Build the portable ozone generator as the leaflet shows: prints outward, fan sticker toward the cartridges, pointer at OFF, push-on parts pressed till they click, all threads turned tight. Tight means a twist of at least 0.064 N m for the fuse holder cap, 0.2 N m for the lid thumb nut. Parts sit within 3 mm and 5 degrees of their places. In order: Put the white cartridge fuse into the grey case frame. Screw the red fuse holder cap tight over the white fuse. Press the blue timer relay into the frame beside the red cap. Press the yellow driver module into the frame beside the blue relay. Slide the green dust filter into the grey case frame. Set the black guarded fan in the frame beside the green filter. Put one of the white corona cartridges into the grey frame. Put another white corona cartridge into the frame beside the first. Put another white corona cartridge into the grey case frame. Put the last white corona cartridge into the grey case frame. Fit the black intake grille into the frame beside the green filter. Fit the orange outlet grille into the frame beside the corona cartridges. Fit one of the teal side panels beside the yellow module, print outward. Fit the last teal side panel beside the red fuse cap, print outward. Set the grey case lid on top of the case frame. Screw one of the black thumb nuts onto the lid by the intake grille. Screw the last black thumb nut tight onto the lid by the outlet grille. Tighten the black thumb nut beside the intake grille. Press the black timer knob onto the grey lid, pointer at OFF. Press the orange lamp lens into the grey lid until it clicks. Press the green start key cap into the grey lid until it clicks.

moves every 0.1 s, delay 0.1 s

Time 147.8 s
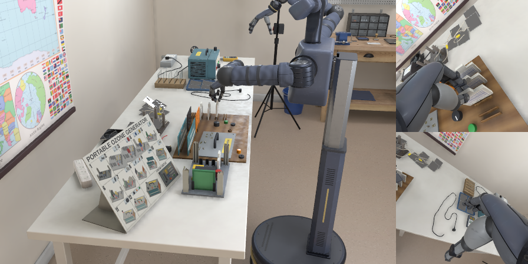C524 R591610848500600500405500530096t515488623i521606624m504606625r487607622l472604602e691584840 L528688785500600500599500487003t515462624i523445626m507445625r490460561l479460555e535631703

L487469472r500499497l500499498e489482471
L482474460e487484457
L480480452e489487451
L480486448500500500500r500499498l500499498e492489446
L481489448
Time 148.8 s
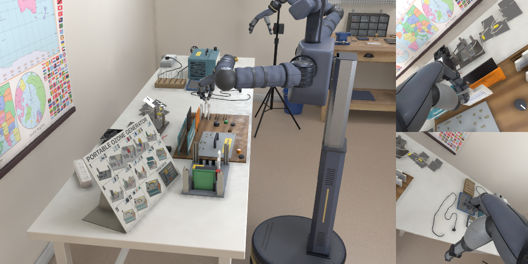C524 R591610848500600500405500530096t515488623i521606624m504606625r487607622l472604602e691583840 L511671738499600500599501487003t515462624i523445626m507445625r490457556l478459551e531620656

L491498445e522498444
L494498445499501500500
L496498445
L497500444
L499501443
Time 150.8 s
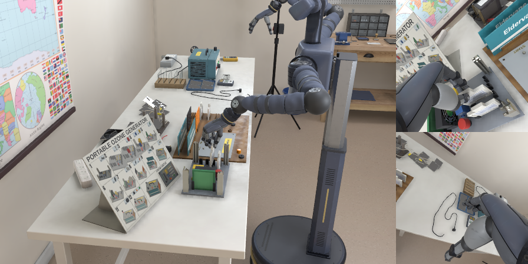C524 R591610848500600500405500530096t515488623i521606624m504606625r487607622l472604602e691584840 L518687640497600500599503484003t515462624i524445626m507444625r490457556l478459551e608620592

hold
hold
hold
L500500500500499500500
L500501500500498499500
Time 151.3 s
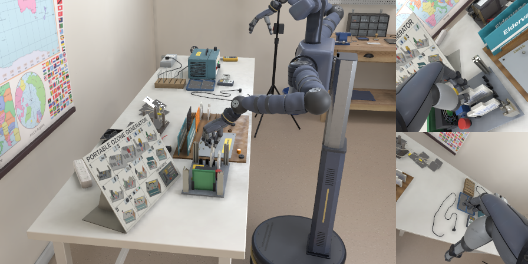C524 R591610848500600500405500530096t515488623i521606624m504606625r487607622l472604602e691584840 L518687640497600500599503485003t515462624i525445626m507444625r490457556l478459551e608620592

L500502500500497499500
L500501500500497499500
hold
hold
L500500500
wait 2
L500503500
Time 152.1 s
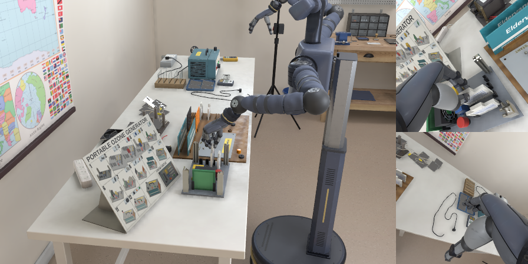C524 R591610848500600500405500530096t515488623i521606624m504606625r487607622l472604602e691584840 L518687640499600500599501489003t515462624i525445626m507444625r490457556l478459551e607620592

L500506500499501500500
L500509500
L501511500
L501512500
L500511500
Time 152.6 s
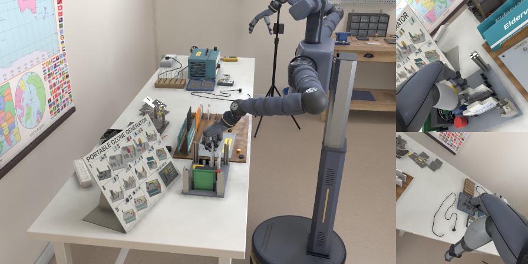C524 R591610848500600500405500530096t515488623i521606624m504606625r487607622l472604602e691584840 L518692640499600499599501488003t515462624i525445626m507444625r490457556l478459551e606620592

L500510500
L500507500
L500504500
hold
hold
Lt502490497i498505498m499505498
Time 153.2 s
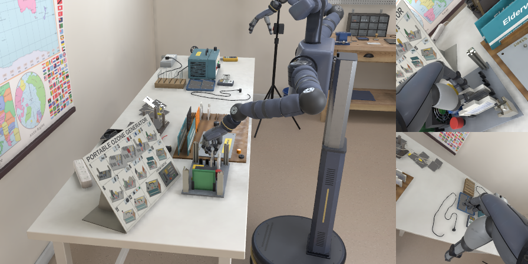C524 R591610848500600500405500530096t515488623i521606624m504606625r487607622l472604602e691584840 L518695640498600500599501488003t515462624i525445626m507444625r490457556l478459551e604620592

Lt500499500i500501500m500501500
Lt500502500i500499500m500499500
Lt500503500i500497500m500497500
Lt500503500i500496500m500496500
Lt500505500i500493500m500494500r500501502l500501501
Li500495500r501503503l501503503
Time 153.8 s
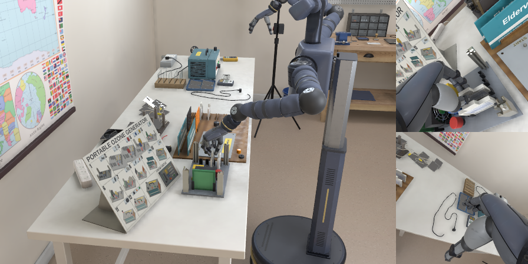C524 R591610848500600500405500530096t515488623i521606624m504606625r487607622l472604602e691584840 L518696640499600500599501488010t515466625i525441626m507441626r490457556l478459551e604620592

Lt500502500i499497500m499497500r500502506l501502505
Lt500501500r500501504
Lr500500503
L500495500r500500502l500499503
L500486500t500502500r500500502
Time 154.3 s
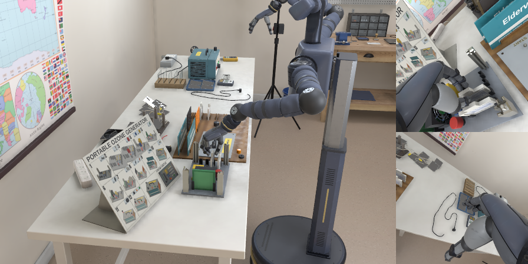C524 R591610848500600500405500530096t515488623i521606624m504606625r487607622l472604602e691584840 L518696640499600500599501488016t515468624i524437626m506437626r490459562l479461556e604620592

L497480509t500501500r500500502l500500503
L491478524r500500502
L485480538r500500502
L483485547r500500502
L483490551
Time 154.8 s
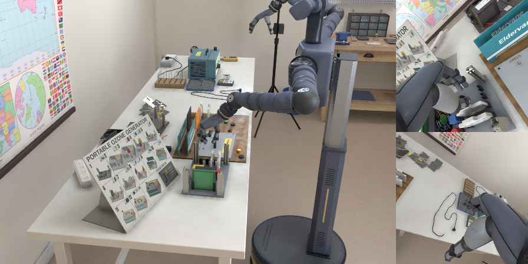C524 R591610848500600500405500530096t515488623i521606624m504606625r487607622l472604602e691584840 L514686652499600500599501488018t515470625i524437626m506437626r490460565l478461559e598621593

L484492552
L486493552
Re501500500 L488494552e449499526
L490495553e450497530
L491495554e452497534
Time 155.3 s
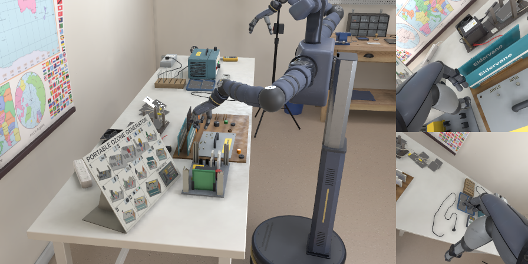C524 R591610848500600500405500530096t515488623i521606624m504606625r487607622l472604602e691584840 L506682679499600500599501488018t515470625i524437626m506437626r490460566l478461559e570622603

L493497554e455500538
L494496554e458498541
L497497554
L499497554
L500498554
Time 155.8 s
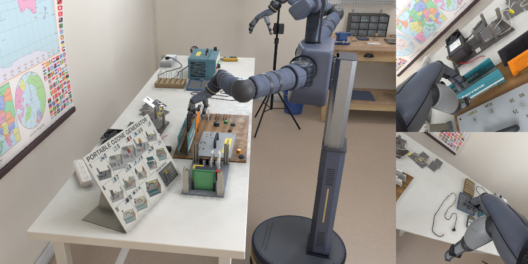C524 R591610848500600500405500530096t515488623i521606624m504606625r487607622l472604602e691584840 L503680709499600499599501488018t515470625i524437626m506437626r490460566l478461559e546621624

L501498554501500500500e474499548
L503498554e478499550
L505498554e481498552
L507499554
L509499554500501500500
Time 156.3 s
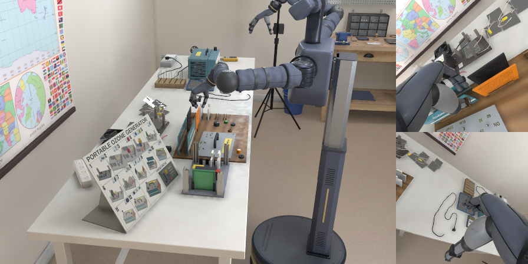C524 R591610848500600500405500530096t515488623i521606624m504606625r487607622l472604602e691584840 L504679738499600500599501488018t515470625i524437626m506437626r490460566l478461559e533621651

L511500553
L512499553e497501553
L513500552e501501554
L515501552e504501551
L516502550e508504551
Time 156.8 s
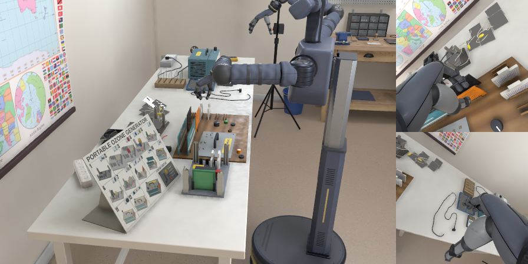C524 R591610848500600500405500530096t515488623i521606624m504606625r487607622l472604602e691583840 L510679767500600500599500487018t515470625i524437626m506437626r490460566l478461559e530622680

L516503547500500500500e510503546
L513504538
L510507524
L505504512501500500500
L502504503
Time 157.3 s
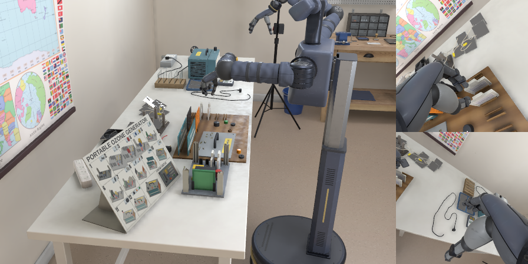C524 R591610848500600500405500530096t515488623i521606624m504606625r487607622l472604602e691584840 L517681787500600499599500487018t515470625i524437626m506437626r490460566l478461559e534624702

hold
hold
hold
L499509500
L499518500
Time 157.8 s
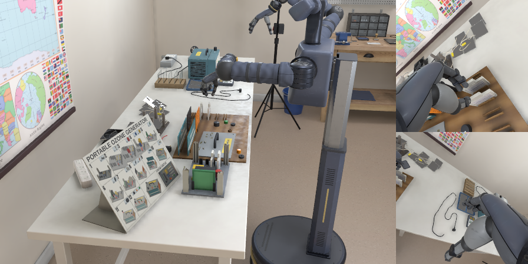C524 R591610848500600500405500530096t515488623i521606624m504606625r487607622l472604602e691584840 L517682787500600500599500487018t515470625i524437626m506437626r490460566l478461559e535625703

L499525500
L499526499500499500500
L500522499
L500516500
L500508500
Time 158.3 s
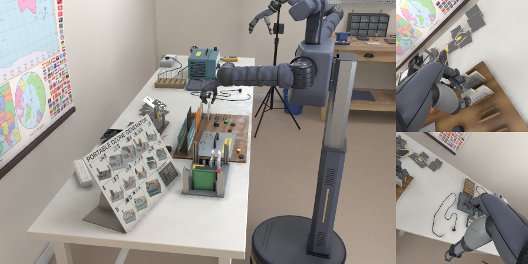C524 R591610848500600500405500530096t515488623i521606624m504606625r487607622l472604602e691584840 L516694787500600500599500488018t515470625i524437626m506437626r490460566l478461559e535632704

L501503500
hold
hold
Lt500495500i500506500m500505500
Lt500494500m500506500
Li500507500m500506500
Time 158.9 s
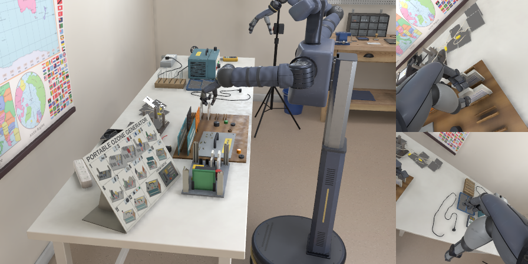C524 R591610848500600500405500530096t515488623i521606624m504606625r487607622l472604602e691584840 L517696787500600500599500488013t515468625i524440626m506439626r490460566l478461559e536633704

Lt500495500i500507500m500506500
Lt500495500i500507500m500506500
Lt500499500i500502499m500504500
Lt501491497i498505498m500503498r500500499
Lt502483494i498508497m499505496r500500497l501500497
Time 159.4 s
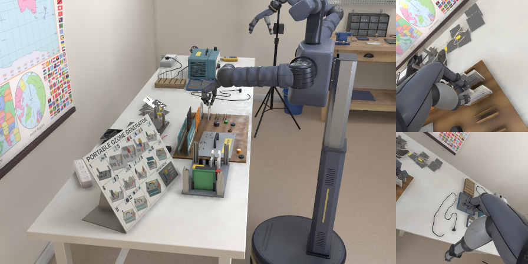C524 R591610848500600500405500530096t515488623i521606624m504606625r487607622l472604602e691584840 L517696787500600500599500488005t515466626i525446626m507445627r490460566l478461559e536633704

L500499500t502478491i497510496m499508495
L500492500t502480492i497511495r500500497e499492500
L500484500t502480492i497512495m499510495r500500497l501500498
L500477499l501500498
L499472498r500500497l500500498
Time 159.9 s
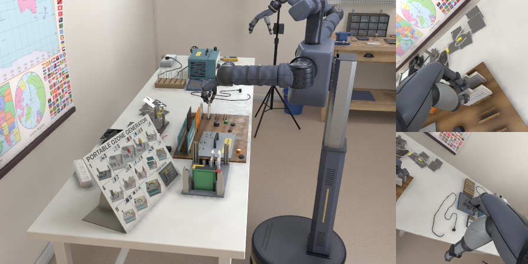C524 R591610848500600500405500530096t515488623i521606624m504606625r487607622l472604602e691584840 L517692787500600500599500488003t515463624i524446626m506445625r490460562l479461556e535631704

L496465491r500500497l500500498
L491461481e491476479
L486463468r500499497l500499498
L484468458
L483474452500501500500
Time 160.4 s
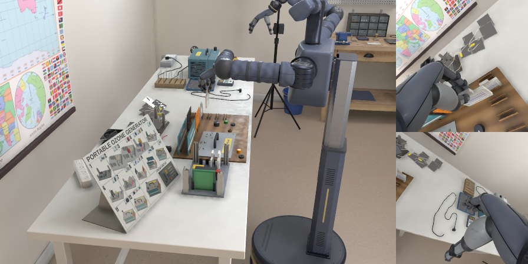C524 R591610848500600500405500530096t515488623i521606624m504606625r487607622l472604602e691585840 L512673777500600500599500488003t515463624i524446626m506445625r490459558l479460553e532621695

L482479450r499499499l500499499e494489449
L483484449e498489450
L485487449
L488490447r500498499l500499499
L488489446
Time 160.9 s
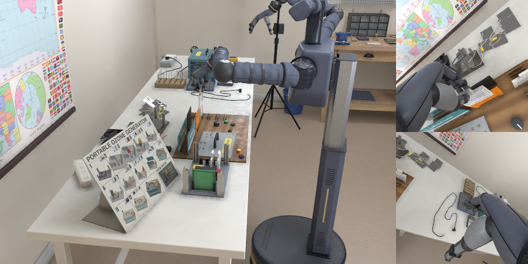C524 R591610848500600500405500530096t515488623i521606624m504606625r487607622l472604602e691585840 L504663750499600500599501487003t515463624i524446626m506445625r490458557l478459552e530615668

L490492445e513496446
L492494445500500500500
L494496444
L495497445
L497498444499501500500e528503450
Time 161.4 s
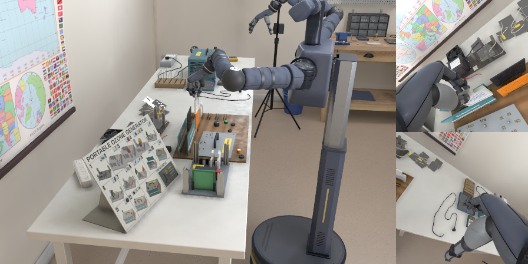C524 R591610848500600500405500530096t515488623i521606624m504606625r487607622l472604602e691585840 L499660720499600501599501487003t515463624i524446626m506445625r490457556l478458551e538615639

L499499444e532501452
L501501444500500501500
L503503444
L505504444
L507506445
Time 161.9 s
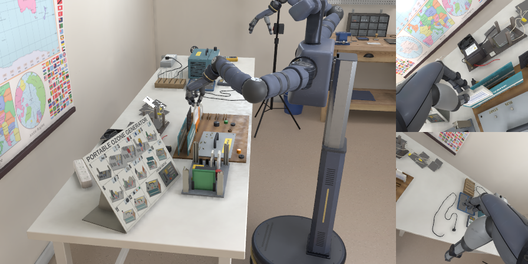C524 R591610848500600500405500530096t515488623i521606624m504606625r487607622l472604602e691584840 L500660690498600501599502486003t515463624i524446626m506445625r490457556l478458551e556618614

L509508446
L510509446
L511511447
L513515448500501500500
L514520450
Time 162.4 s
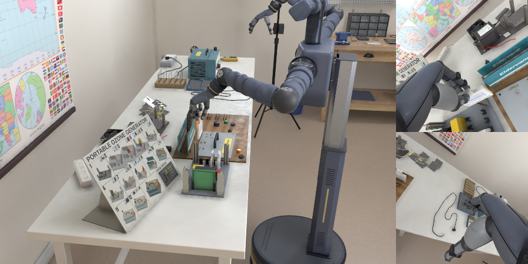C524 R591610848500600500405500530096t515488623i521606624m504606625r487607622l472604602e691584840 L505666661498600501599502486003t515463624i524446626m506445625r490457556l478458551e582621598

Re500500500 L514526454e545505489
L512533465
L507538477
L504534488
L501524496
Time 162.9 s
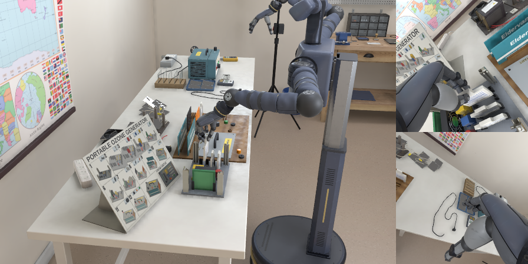C524 R591610848500600500405500530096t515488623i521606624m504606625r487607622l472604602e691584840 L511682642498600501599502485003t515463624i524446626m506445625r490457556l478458551e602623593

L500511500
L500503501
hold
hold
L500501500500499501500
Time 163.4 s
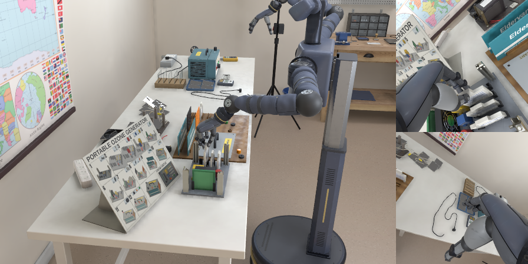C524 R591610848500600500405500530096t515488623i521606624m504606625r487607622l472604602e691584840 L511687642498600501599502485003t515463624i524446626m506445625r490457556l478458551e601622593

L500502500500497501500
L500502500500497501500
L500501500501497500500
hold
L500500500
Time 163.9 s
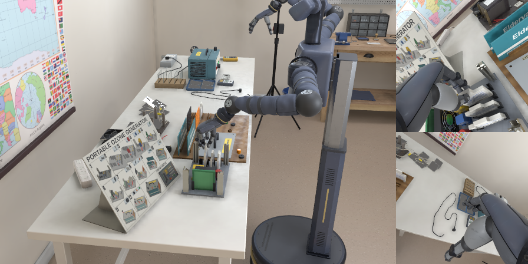C524 R591610848500600500405500530096t515488623i521606624m504606625r487607622l472604602e691584840 L511688641497600501599503490003t515463624i524446626m506445625r490457556l478458551e601622593

hold
hold
L500503500
L500506500499501501500
L500509500
L500511500500500500500
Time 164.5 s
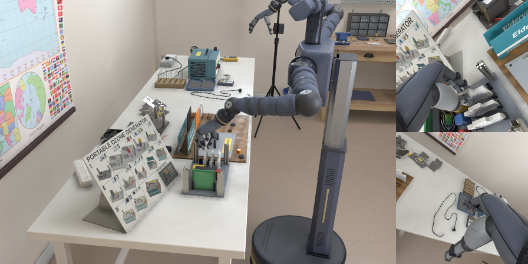C524 R591610848500600500405500530096t515488623i521606624m504606625r487607622l472604602e691584840 L511689641496600500599504489003t515463624i524446626m506445626r490457556l478458551e601622593

L500512500
L500512500
L500509500
L501507500
hold
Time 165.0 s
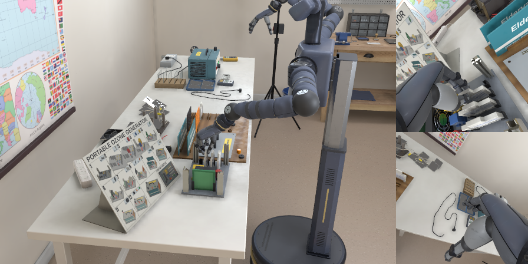C524 R591610848500600500405500530096t515488623i521606624m504606625r487607622l472604602e691584840 L511695641497600501599504489003t515463624i524446626m506445626r490457556l478458551e599622593

hold
L500501500
hold
Lt503485495i497510497m500507497
Lt501495499i499503499m500503499
Lt500501500i500499500m500499500
Lt500502500i500498500m500498500
